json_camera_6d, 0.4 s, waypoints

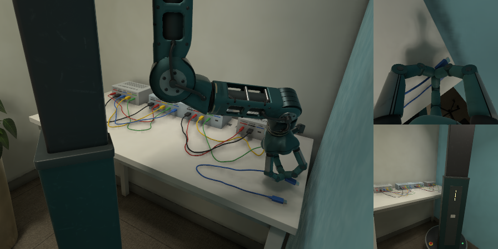R 277 153 673, 23 94 26, -1 27 -96, 2, tips 0 -10 136, 6 3 133, -9 5 136. Base. Camera 454, 5 -90 -43
{"arm": {"position": [0.277, 0.153, 0.673], "rotation": [0.972, -0.222, -0.071, -0.008, 0.274, -0.962], "gripper": 0.002, "thumb": [0.000, -0.010, 0.136], "index": [0.006, 0.003, 0.133], "middle": [-0.009, 0.005, 0.136]}, "base": [0.000, 0.000, 0.000]}

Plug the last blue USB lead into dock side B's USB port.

{"arm": {"position": [0.277, 0.144, 0.675], "rotation": [0.973, -0.221, -0.071, -0.008, 0.273, -0.962], "gripper": 0.000, "thumb": [0.000, -0.005, 0.132], "index": [0.001, 0.000, 0.130], "middle": [0.000, 0.000, 0.130]}, "base": [0.000, 0.000, 0.000]}
